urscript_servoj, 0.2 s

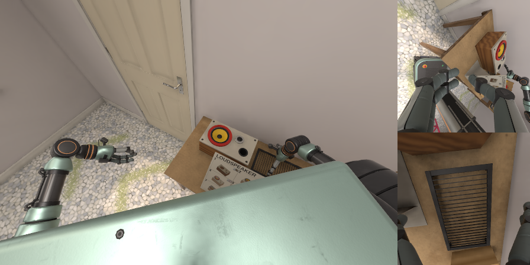R joints -29 53 93 49 -62 50, 284 -514 897, 3 -4 -100, 70 -71 5, 126, tips 0 -102 126, 12 103 129, -12 102 129. L joints -3 38 102 79 -88 108, 415 253 1058, 4 -67 -75, 14 -73 66, 17, tips 0 17 145, 12 -16 147, -12 -17 147. Torso joints 924. Base. Camera 118 -15 1670, 50 -11 -86, -21 -98 0
servoj([-0.5060, 0.9275, 1.6283, 0.8554, -1.0759, 0.8645]) # right
rq_move(0) # right
set_thumb([0.000, -0.102, 0.126]) # right
set_index([0.012, 0.103, 0.129]) # right
set_middle([-0.012, 0.102, 0.129]) # right
servoj([-0.0492, 0.6546, 1.7850, 1.3732, -1.5296, 1.8926]) # left
rq_move(221) # left
set_thumb([0.000, 0.017, 0.145]) # left
set_index([0.012, -0.016, 0.147]) # left
set_middle([-0.012, -0.017, 0.147]) # left
set_torso([0.924])
set_base([0.000, 0.000, 0.0000])

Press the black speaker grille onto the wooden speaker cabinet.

servoj([-0.4517, 0.8653, 1.4661, 0.9036, -1.0441, 0.6539]) # right
servoj([-0.0506, 0.6561, 1.7856, 1.3743, -1.5280, 1.8919]) # left
rq_move(222) # left
set_thumb([0.000, 0.018, 0.145]) # left
set_middle([-0.012, -0.016, 0.147]) # left
set_base([0.000, 0.000, -0.0003])
